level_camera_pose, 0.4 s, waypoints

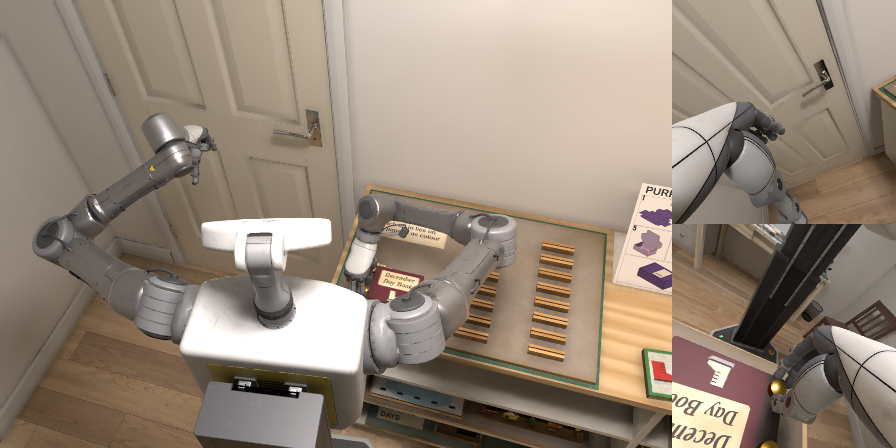R -12 1431 930, 1 100 0, -50 0 -87, 17, tips 16 33 134, 26 67 135, 6 65 135, -11 47 60. L -413 1126 1128, 0 100 0, -15 0 -99, 104, tips 9 10 133, 25 -112 135, 7 -113 135, -11 -113 131. Base. Camera 1523, -5 78 63, 100 6 0
R497858483501600500450500413017t500500500i500500500m500500500r500500500 L397782532500600500485500401104t500500500i500500500m500500500r500500500 B500500500

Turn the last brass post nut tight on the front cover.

R498858483501600500401501483002t500514496i498490497m501495497
